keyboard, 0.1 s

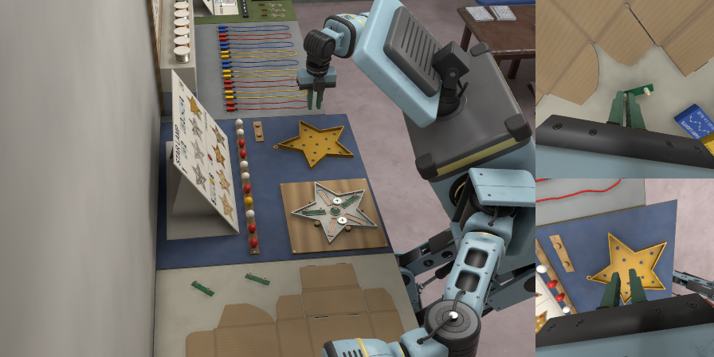R 159 1102 1567, -1 100 0, 99 1 17, 16. L 50 1179 538, 0 100 0, 63 0 -78, 7. Base. Camera 1222, 1 67 74, 100 -1 0

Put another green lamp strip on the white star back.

L> d5 r12 w17 x7
